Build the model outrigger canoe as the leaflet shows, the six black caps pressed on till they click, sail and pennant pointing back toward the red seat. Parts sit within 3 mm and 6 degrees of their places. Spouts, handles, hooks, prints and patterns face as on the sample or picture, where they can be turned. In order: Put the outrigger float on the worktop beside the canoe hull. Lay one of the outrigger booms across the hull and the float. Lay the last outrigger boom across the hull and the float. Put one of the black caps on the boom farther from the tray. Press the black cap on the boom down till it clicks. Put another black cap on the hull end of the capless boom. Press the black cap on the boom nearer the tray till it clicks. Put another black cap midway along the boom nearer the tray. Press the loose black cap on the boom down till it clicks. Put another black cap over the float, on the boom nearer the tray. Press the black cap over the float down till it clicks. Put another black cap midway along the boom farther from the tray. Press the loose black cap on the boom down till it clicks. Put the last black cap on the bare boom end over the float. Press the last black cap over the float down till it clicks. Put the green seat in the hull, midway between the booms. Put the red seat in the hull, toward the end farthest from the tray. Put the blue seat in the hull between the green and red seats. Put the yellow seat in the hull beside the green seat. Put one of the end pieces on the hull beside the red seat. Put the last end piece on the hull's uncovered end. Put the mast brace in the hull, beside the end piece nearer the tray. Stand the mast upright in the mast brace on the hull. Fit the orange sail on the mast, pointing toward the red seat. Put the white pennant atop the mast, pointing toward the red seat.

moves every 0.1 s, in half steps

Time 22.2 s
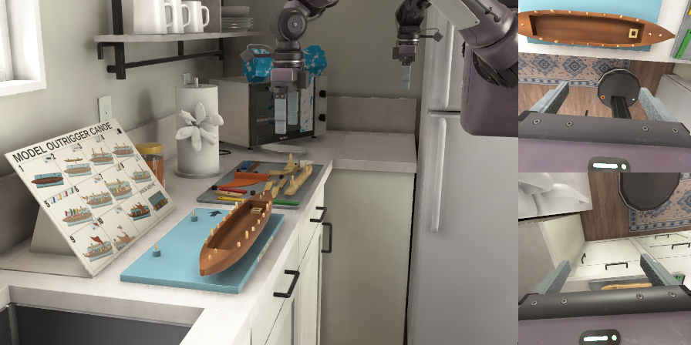C514 R615544703500600500474500403110e689460686 L518551565500600500525500597110e568467510

R502498498 L502500498
L502504489500498500500
L506520462496494499500
L512548419491486493500
L526572382486480490500
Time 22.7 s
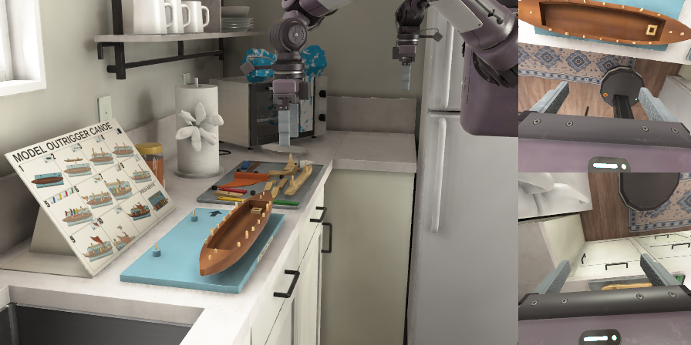C514 R615544703500600500474500403110e689460686 L520559553504600495518504598110e568469506

L541584363482480489500
L553580371482482487500
L554564399486486488500e506542454
L539538441490492491500e503530471
L516514477495496497500
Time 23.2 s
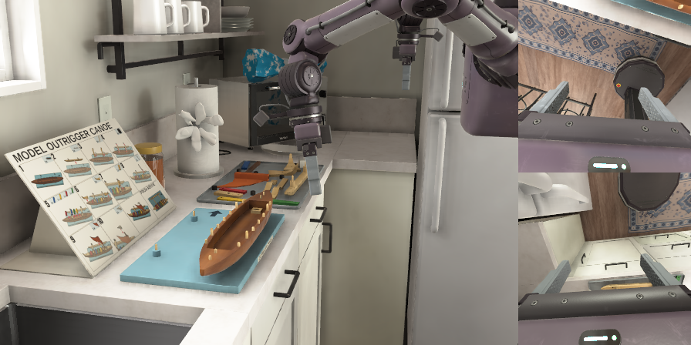C514 R615544702500600500474500403110e689460686 L531576526515598484506515599110e571480491

hold
hold
L502498502
B501500501
B505500507
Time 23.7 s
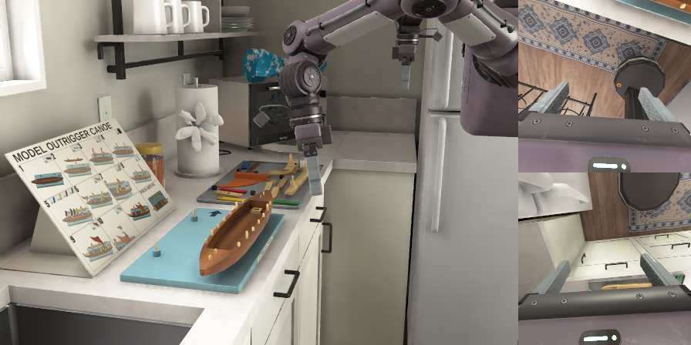C514 R615544703500600500474500403110e688460686 L531576527515598483506516599110e571480491

B512501518
B521502532
B529503544
B536504554
B542505562
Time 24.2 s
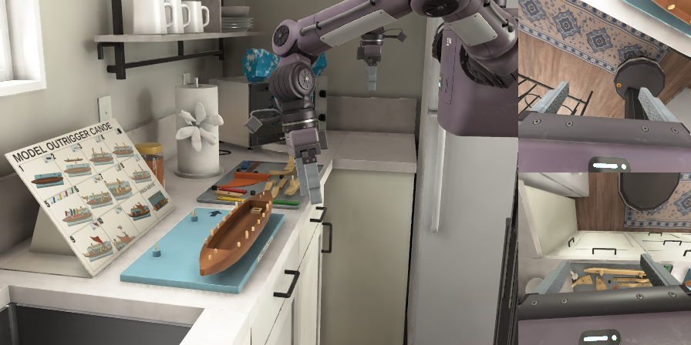C514 R582544697500600500490500400110e661460691 L526575510517598486490516598110e571480483

B546506568
B548506572
B548506573
B547506572
B545506568
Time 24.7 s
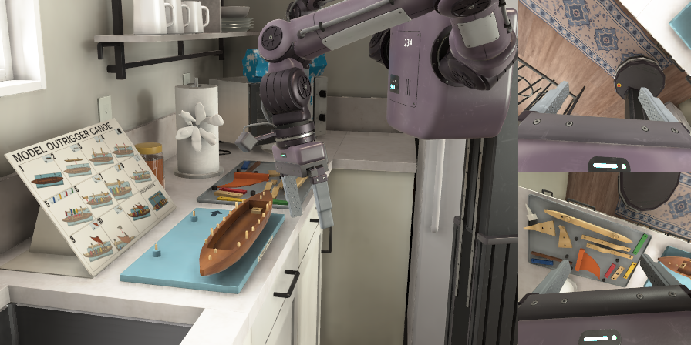C514 R527544674500600500518500402110e606460691 L525576479520598491464516592110e576480465

B541505562
B536504554
B529503544
B521502532
B513502519
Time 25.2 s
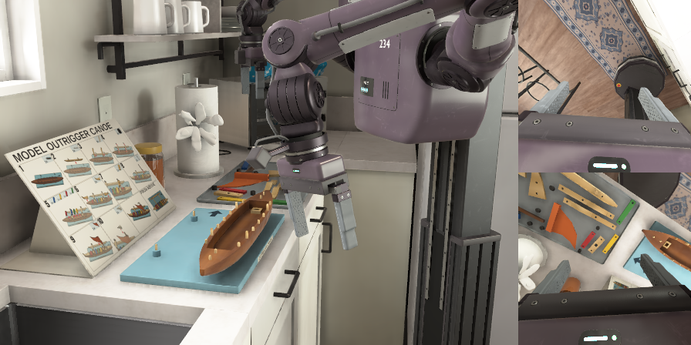C514 R497544652501600500534500406110e569460681 L528576459522598495448516584110e582480454

hold
hold
R505500504
hold
hold
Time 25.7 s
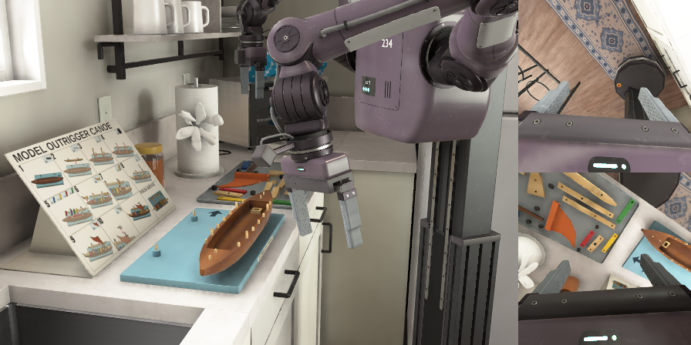C514 R498544652500600500535500406110e567460680 L530575459521598495448516584110e582480453

hold
hold
hold
hold
hold
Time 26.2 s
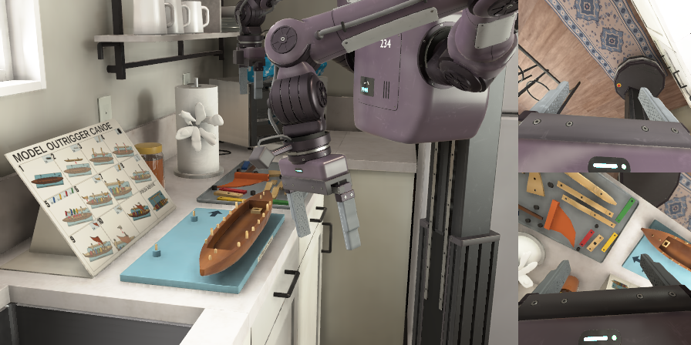C514 R497544652500600500535500406110e566460680 L529575459521598495448516584110e582480453

E497500
E480502
E450504
E416507
E390509
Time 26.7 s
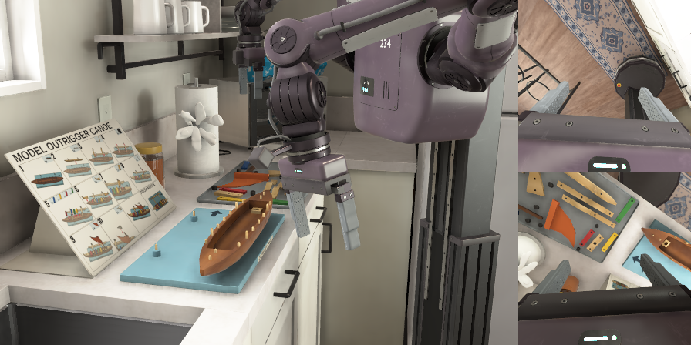C514 R497544652500600500535500406110e566460680 L529576459522598495448516584110e582480453

E379510
E385510
E407508
E441505
hold
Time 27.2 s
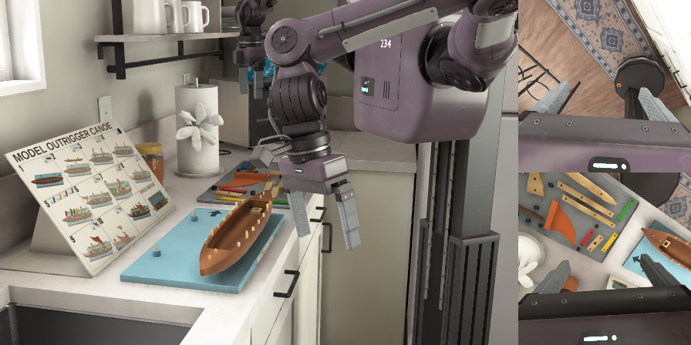C514 R497544652500600500535500406110e566460680 L529576459521598495448516584110e582480453

hold
hold
hold
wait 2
R510494518500492500460
R518490540500484500460
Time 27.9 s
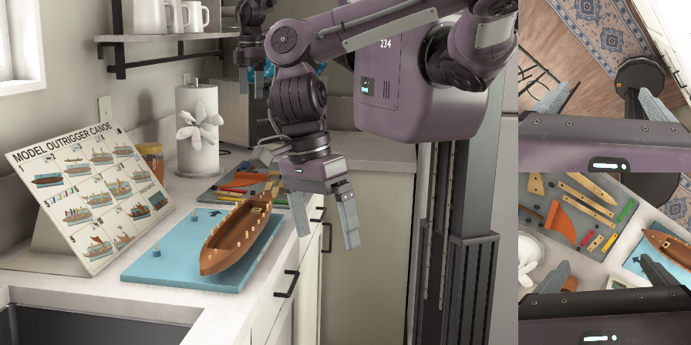C514 R497544652500600500536500407110e568460680 L529576459521598495448516584110e582480453

R531482572500472500460e544512504
R542476596500462500500e556510496
R545476605500458500460e555502487
R545476601502458499460e541510496
R532482576502468499460e523516507
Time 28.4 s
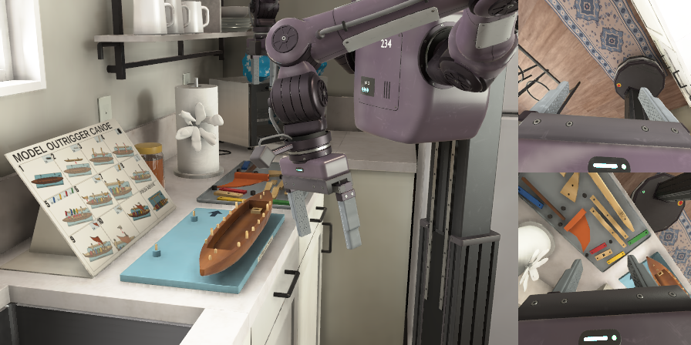C514 R507538677500600499566499425070e582463679 L529575459521598495448516584110e582480453

R520490550502480499500e509512507
R508496525502490499500
hold
hold
hold
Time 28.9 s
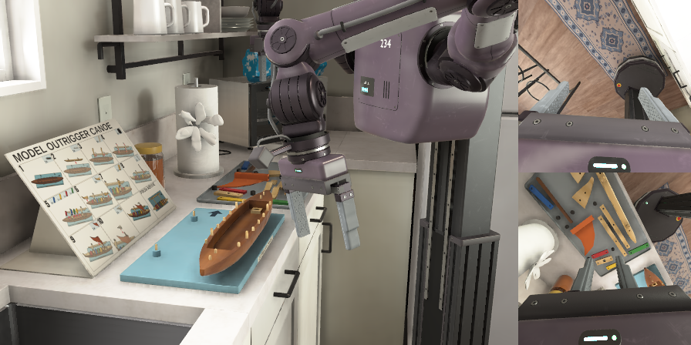C514 R509537684500600500573500432034e584464679 L529576459522598495448516584110e582480453

R504498501
hold
hold
hold
hold
hold
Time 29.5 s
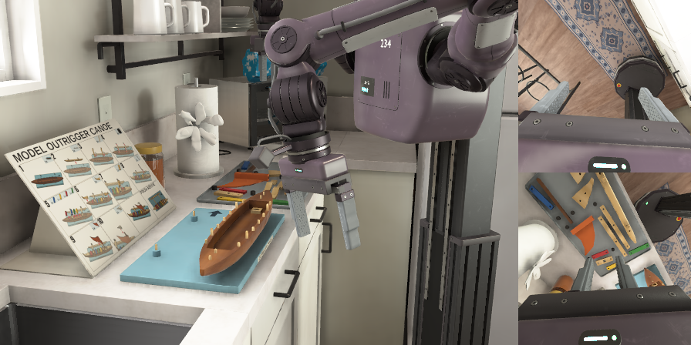C514 R509537684500600500573500432034e584464679 L529576459521598495448516584110e582480453

R504494499 L502494499
R504480499e496482501 L502482499e496482501
R503464501e496464501 L503464501e496464501
R503454501e496456501 L503454501e498456501
R504454501e496458501 L504454501e498458501
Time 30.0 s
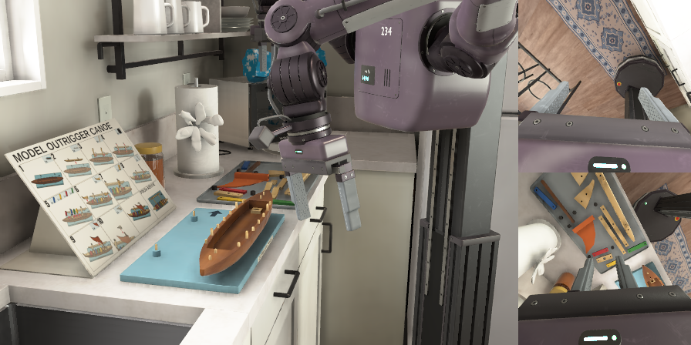C514 R510528684500600500573500432034e584458679 L529567459521598495448516584110e582473453

R504458499e496460501 L502460499e496460501
R502472499e497466503 L502472499e494468500
hold
hold
hold
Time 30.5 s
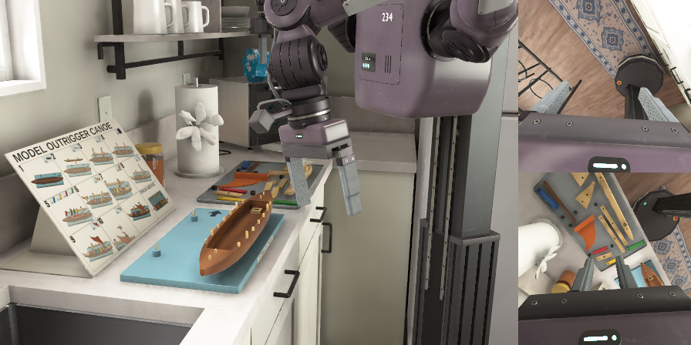C514 R509524684500600500573500432034e584451679 L529563459522598495448516584110e582467453

hold
hold
R510518503500496500500
R518542509500492500500
R529572516500488500500
R538598523500484500500
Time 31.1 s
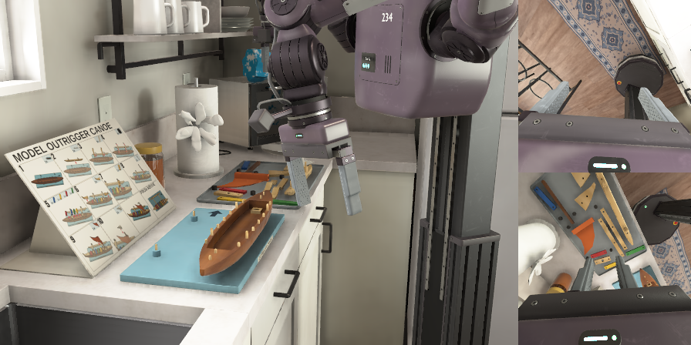C514 R513533686501600500577499436034e587455681 L529563459521598495448516584110e582467453

R541612526501480502500
R543616525501480502500
R545616525500480500500
R544616523500480500500
R542616524501480502500
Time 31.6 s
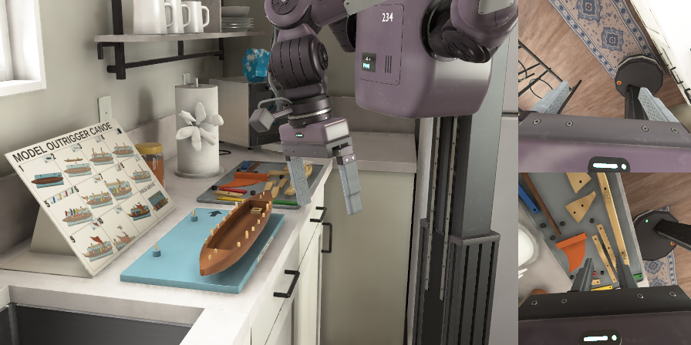C514 R524566693500600499588499452034e590463685 L529563459521598495448516584110e582467453

R543616525503480501500
R542608524502482499500
R539598520500484500500e481532524
R534586518500486500500e480532522
R528574514501488502500e479528518
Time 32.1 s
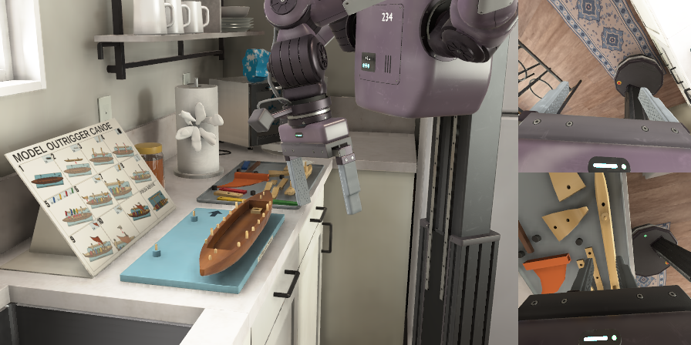C514 R534595699500600499594500467034e585471691 L529563459521598495448516584110e582467453

R520560510503492501500e480526515
R513548508502494499500e482526515
R507534502
R504522501
hold
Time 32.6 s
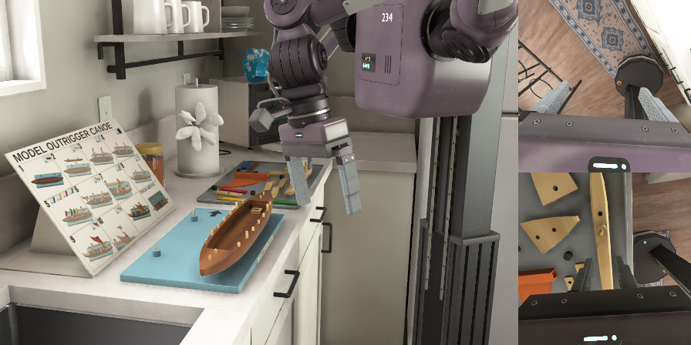C514 R537608701500600500596500472034e580477694 L529562459521598495448516584110e582467453

hold
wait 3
R504498499
hold
hold
hold
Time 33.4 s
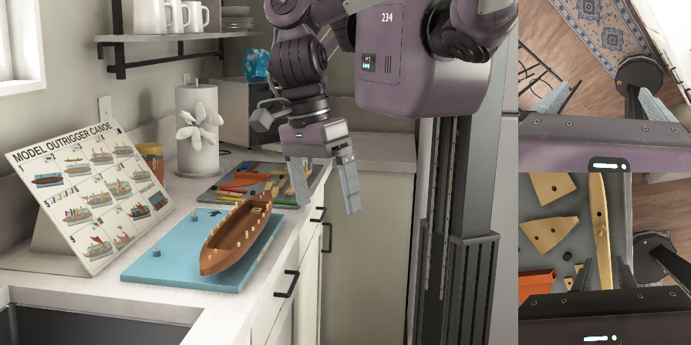C514 R537608701500600500596500472034e580477694 L529563459521598495448516584110e582467453

R502510499
R502522499
R500528500499498503500
R503530501
R503524501500500500500
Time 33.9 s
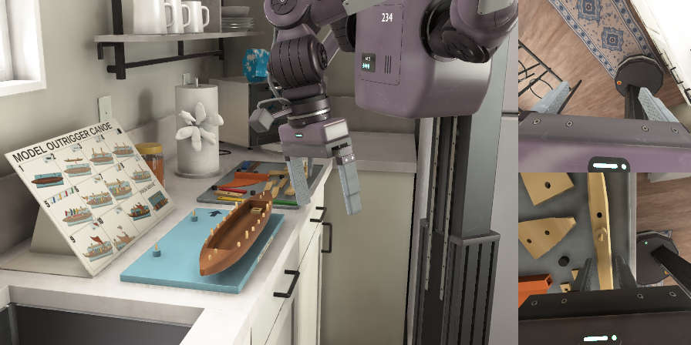C514 R537614701499600499596500473034e577480696 L529563459521598495448516584110e582467453

R502516499
R502508499
hold
hold
R504498499500500500466
hold
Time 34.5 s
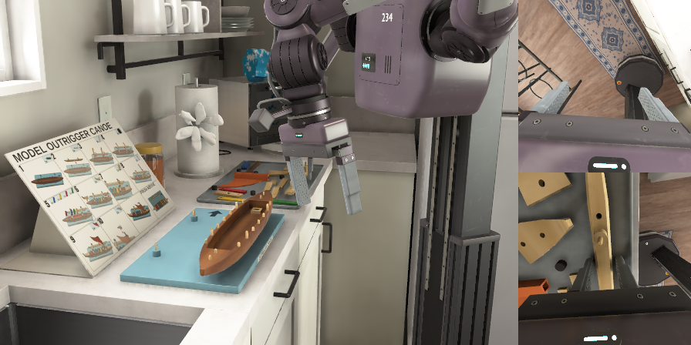C514 R537616701500600500596500472034e575482697 L529563459521598495448516584110e582467453

hold
hold
hold
hold
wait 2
R502478499
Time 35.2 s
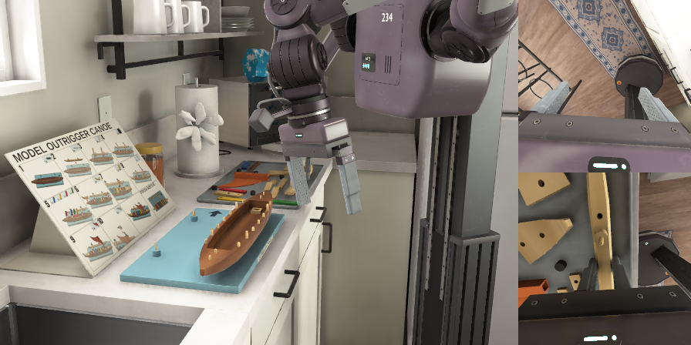C514 R537616701500600500596500472022e575482697 L529563459522598495448516584110e582467453

R499456496
R489436487e531470485
R474426473e525470485
R448444454e497490499
R427472436e467516514
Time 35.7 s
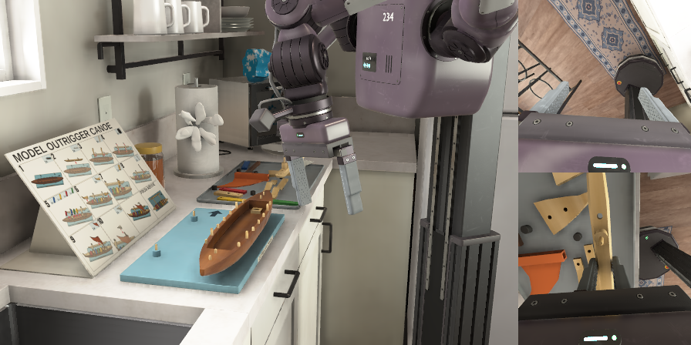C514 R528600693500600500596500472022e580476694 L529562459521598495448516584110e582467453

R416490421500498500500e441532520
R415498413e431540522
R419498407
R425496405
R430496401498498501500
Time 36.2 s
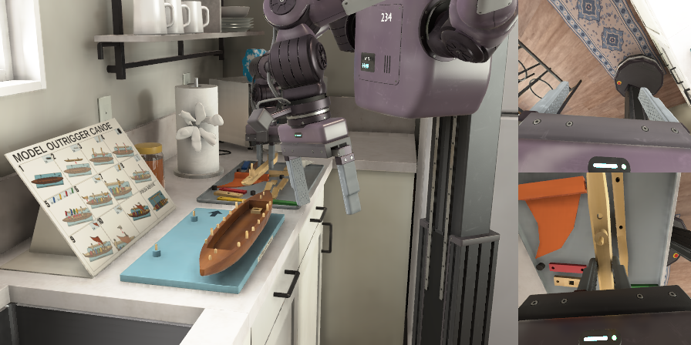C514 R505600668500600500596500473022e561486699 L529562459522598495448516584110e582467453

R433496398
R437496397
R438494394500498500500
R440494394
R442496393
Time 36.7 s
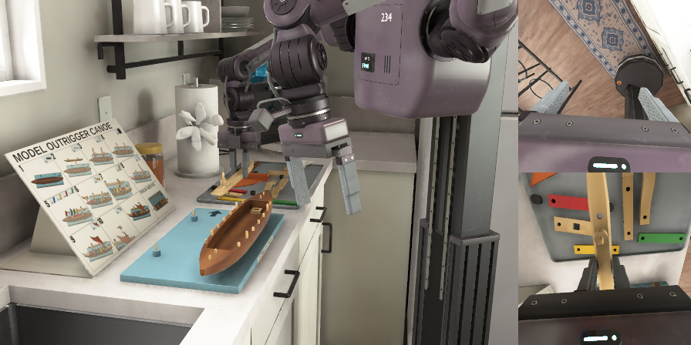C514 R487599640500600500597500474022e533499694 L529563459521598495448516584110e582467453

R445496390
R447496389501498502500e400538431
R449496390e405528421
R451494388e413524414
R455496389498498501500e419504405
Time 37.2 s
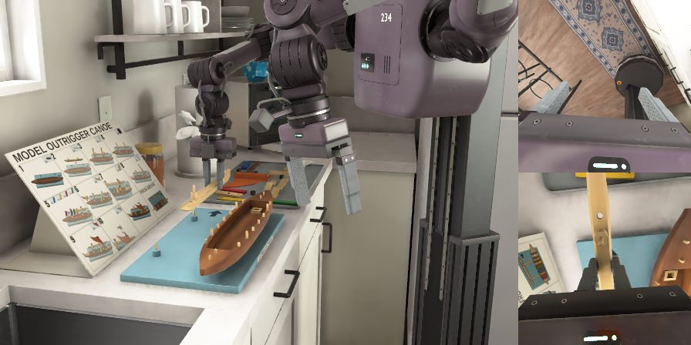C514 R472598609500600500597500475022e506509674 L529563459521598495448516584110e582467453

R458496390e421478394
R458494398e434476396
R462494409e453494406
R471498421e464498413
R477502432e473492421
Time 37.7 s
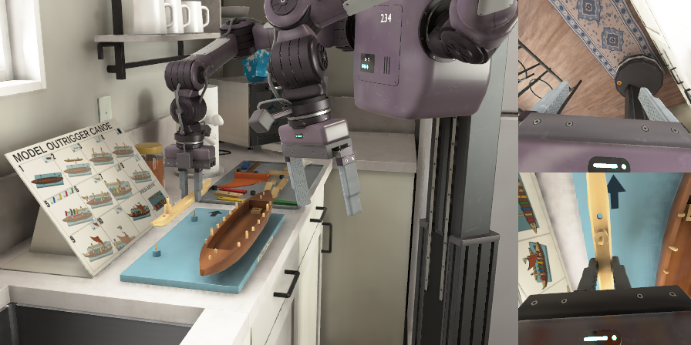C514 R461598583500600500597500476022e491505649 L529563459521598495448516584110e583467453

R480508448e482496434
R487516462500498500500e487504445
R494520483500498500500
R498514494
R503508503
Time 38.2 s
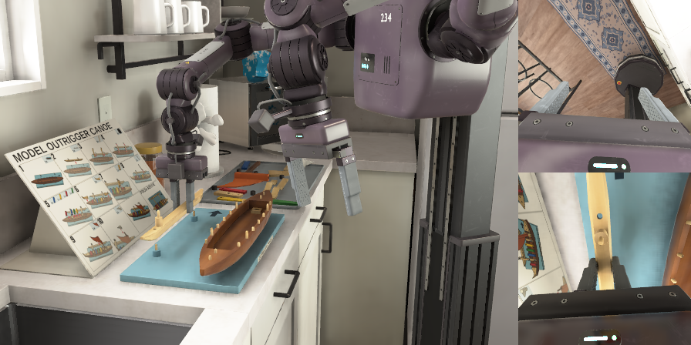C514 R458602575500600500597500477022e488505638 L529563459521598495448516584110e583467453

R503502503
hold
hold
hold
hold
R501498504
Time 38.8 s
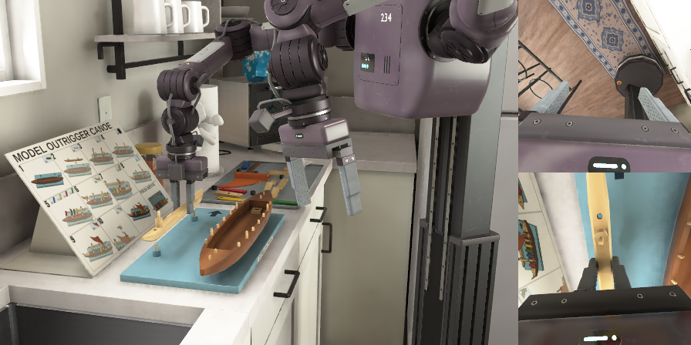C514 R459602575500600500597500477022e488506638 L529563459521598495448516584110e582467453

R502498506
hold
hold
hold
R501506504
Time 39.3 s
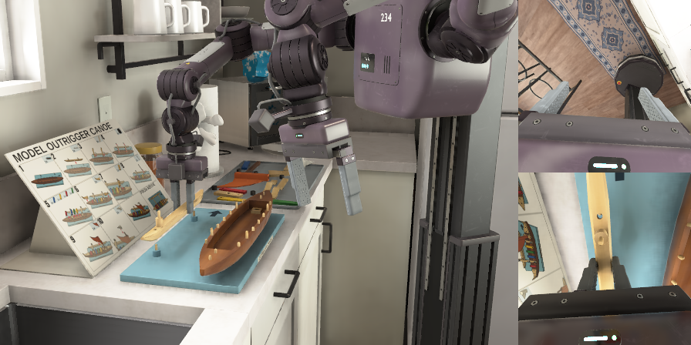C514 R458603576500600500597500477022e488506638 L529563459521598495448516584110e582467453

R500512506
R502516506
R501516504
R503516501
R503514501
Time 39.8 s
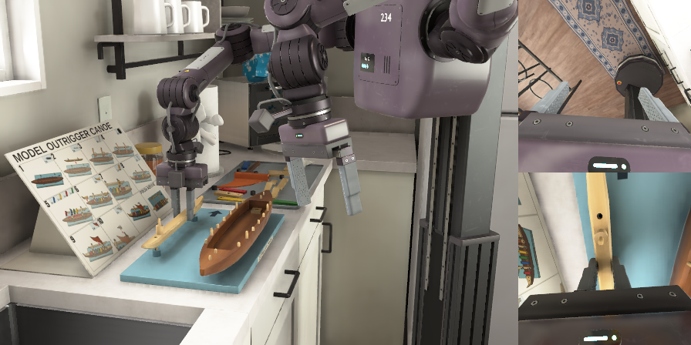C514 R458607577500600500597500477022e488508638 L529563459521598495448516584110e582467453

R503514501
R501514502
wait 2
R503500501
hold
R503500501500500500511
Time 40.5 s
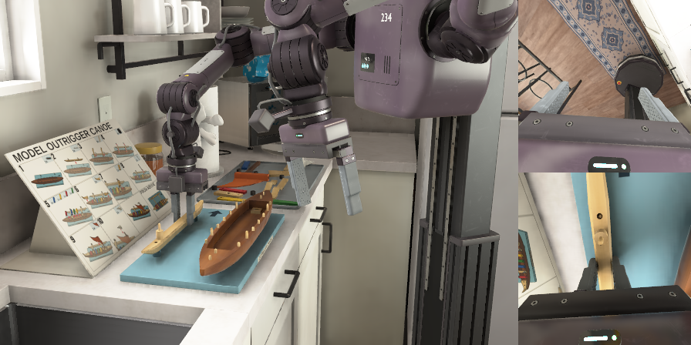C514 R458610576500600500597500477022e488509637 L529563459521598495448516584110e582467453

hold
hold
hold
hold
hold
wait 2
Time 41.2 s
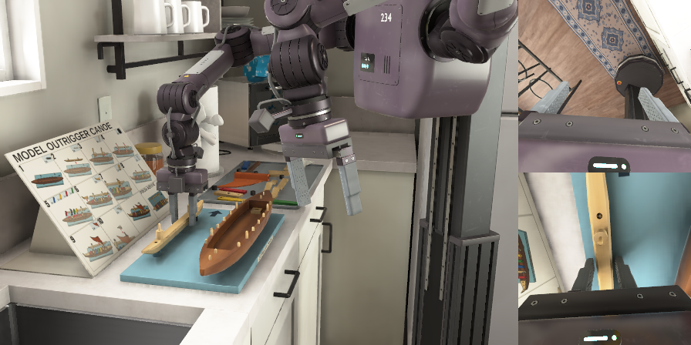C514 R458610576500600500597500477033e488509637 L529563459521598495448516584110e582467453

R501478504
R504454505500498500495
R508428512500488500500
R515414525500476500500e502440529
R523428543500460500500e506434542
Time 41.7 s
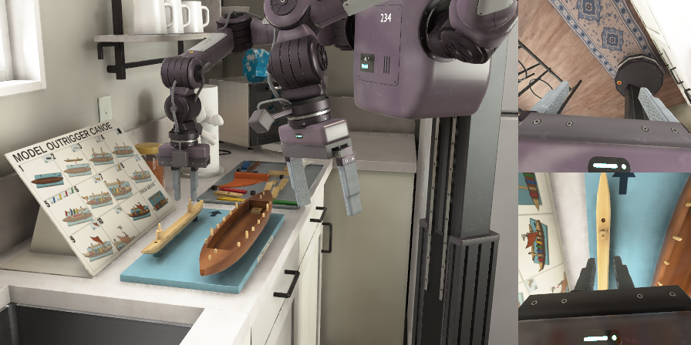C514 R460596579500600500599500486028e489501643 L529563459521598495448516584110e583467453

R533456558502446499500e514444546
R535482564502440499500e518462551
R534498562500440500500e521482548
R534508562500440500500e523492549
R536510562499438498500e526506552
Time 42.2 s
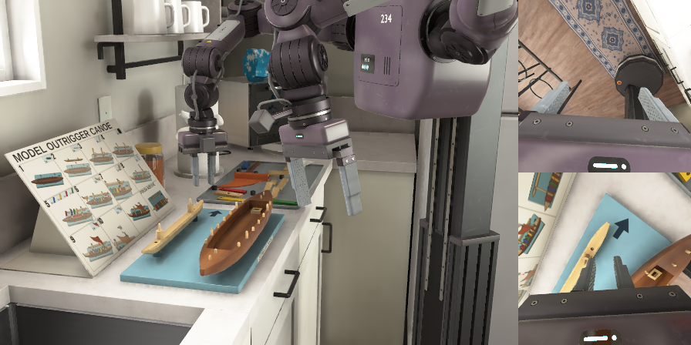C514 R469591597500600500589500546028e495492658 L529563459522598495448516584110e582468453

R536508562500438500500
R536510562500440500500
R536508562500440500500
R536510562500438500500
R535510560500438500500
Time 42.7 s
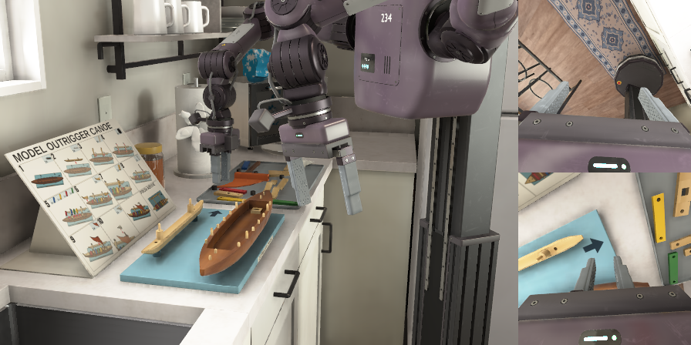C514 R478594612500600499553501584028e505493674 L529563459521598495448516584110e582467453

R537510559502438499500
R538508561502438499500
R538508561500438500500
R540510560500438500500
R540510560501440502500
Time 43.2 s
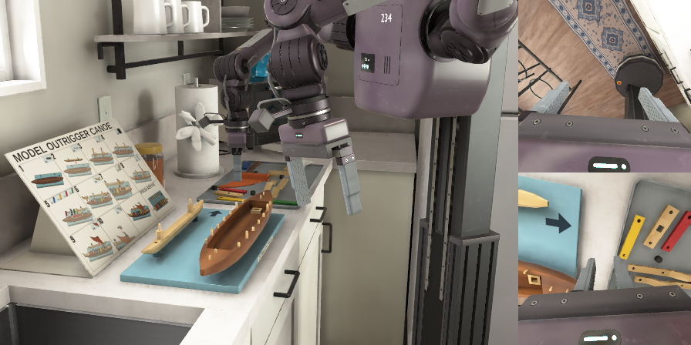C514 R489597630500600500491500600028e521497688 L529563459521598495448516584110e582467453

R540508560500440500500
R540508560500438500500
R539510558500438500500
R541510558500438500500e567500523
R543508557500438500500e569494516
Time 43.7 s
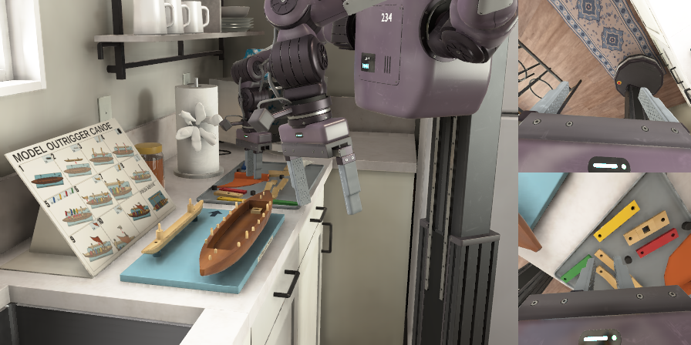C514 R500600647500600500438500578028e543501697 L529562459521598495448516584110e582467453

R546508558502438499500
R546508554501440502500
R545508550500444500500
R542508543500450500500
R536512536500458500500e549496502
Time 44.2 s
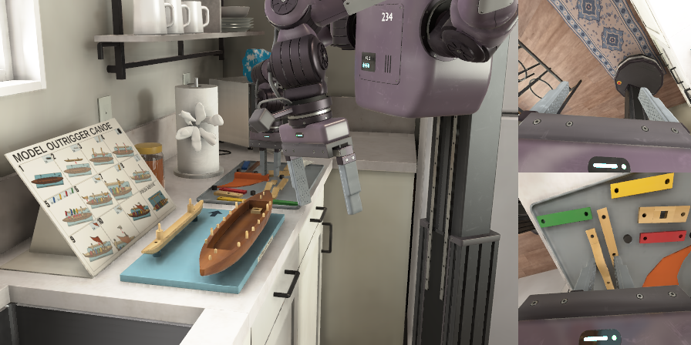C514 R511603661500600500407500537028e563499700 L529562459521598495448516584110e582467453

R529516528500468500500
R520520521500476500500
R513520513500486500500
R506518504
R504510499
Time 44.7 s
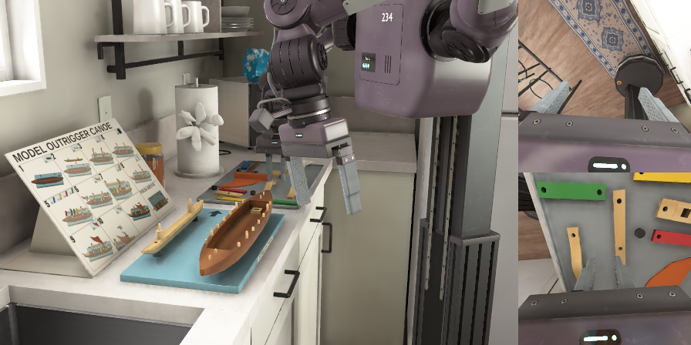C514 R515608665500600500403500522028e567498699 L529563459521598495448516584110e582467453

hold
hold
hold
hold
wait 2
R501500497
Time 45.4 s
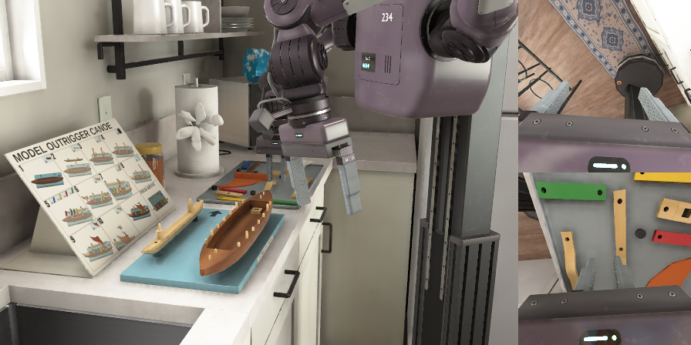C514 R515608665500600500403500523028e567498699 L529563459521598495448516584110e582467453

hold
R502498499
hold
R502496499
R504480501
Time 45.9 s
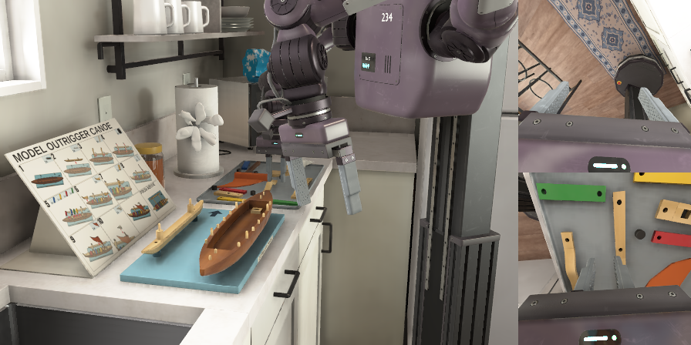C514 R515607664500600500403500523028e567498699 L529563459522598495448516584110e582467453

R509466501
R527470505500502500500e542498494
R549482508500506500500
R563496510500508500500
R566508513500506500500
